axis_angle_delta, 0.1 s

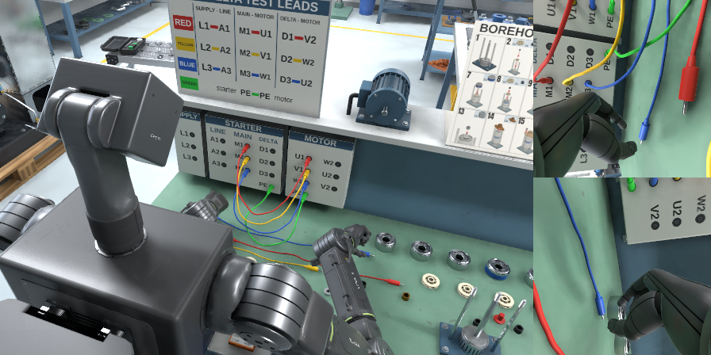R 573 -316 46, 29 -59 -76, 96 24 17, 11, tips 12 23 104, 13 56 105, 5 37 62, -9 34 55, -18 33 50. L 565 134 47, 38 53 -76, -90 40 -17, 12, tips 13 -22 104, 13 -57 105, 6 -36 63, -8 -34 56, -18 -33 50. Base. Camera -260 -311 889, 75 25 -61, 33 -94 2

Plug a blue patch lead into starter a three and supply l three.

right position: 1.5 0.1 -0.8; rotation: -0.09 0.38 -0.92 10.8; gripper: 1.2; thumb: 0.0 0.0 0.0; index: 0.0 0.0 0.0; middle: 0.0 0.0 0.0; little: -0.1 0.0 0.0
left position: 1.5 -0.1 -0.9; rotation: 0.17 0.40 0.90 8.9; gripper: 1.2; thumb: 0.0 0.0 0.0; index: 0.0 0.0 0.0; middle: 0.0 0.0 0.0; ring: 0.0 0.0 -0.1; little: 0.0 0.0 -0.1
